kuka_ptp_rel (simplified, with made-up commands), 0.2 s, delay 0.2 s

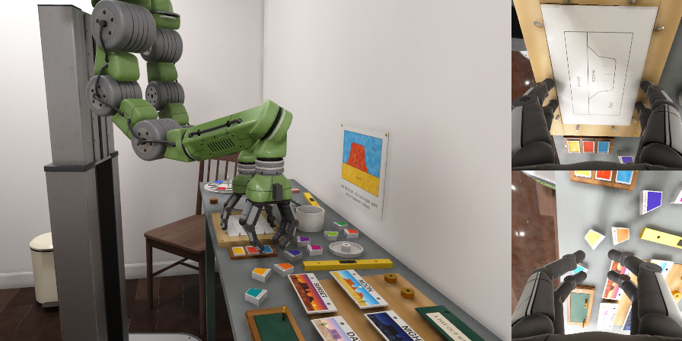R joints 30 -16 58 64 129 135 80, 426 -398 96, 0 0 -100, 94 33 0, 32, tips 18 -24 146, 18 25 147, -18 25 147, -18 -24 147. L joints -44 5 17 81 47 -130 -78, 380 -93 31, 0 0 -100, 98 18 0, 126, tips 18 72 146, 18 -70 146, -18 -70 147, -18 71 147. Torso joints 771. Base. Camera 381 -1184 413, 2 98 -20, 100 -2 1

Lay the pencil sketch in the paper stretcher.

R: PTP_REL {A1 -0.03, A2 0.22, A3 -0.11, A4 -0.18, A5 0.02, A6 -0.04, A7 0.06}
R: GRIP(32.5)
L: PTP_REL {A1 0.05, A2 0.15, A3 -0.05, A4 -0.17, A5 0.00, A6 0.04, A7 -0.07}
L: GRIP(16.1)
L: SET_thumb({thumb_x 0.0, thumb_y -26.4, thumb_z -2.5})
L: SET_index({index_x 0.0, index_y 37.3, index_z -9.6})
L: SET_middle({middle_x 0.0, middle_y 37.6, middle_z -10.0})
L: SET_ring({ring_x 0.0, ring_y -38.9, ring_z -8.6})
